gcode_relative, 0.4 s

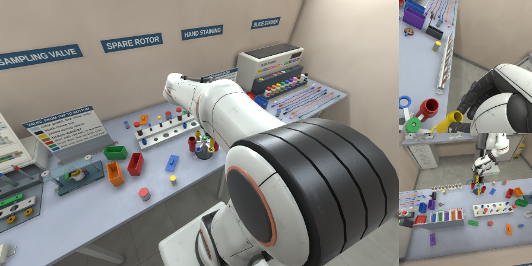R 388 -193 205, 0 0 -100, -35 -94 0, 20, tips 31 51 177, 31 90 177, 6 95 178, -14 57 94, -31 55 84. Base. Head -32 45. Camera 10 113 702, 60 -37 -70, -52 -85 0

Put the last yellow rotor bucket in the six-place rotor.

G91 G1 X-0.2 Y4.8 Z-10.0 A-1.3 B0.8 C0.0 S5.3
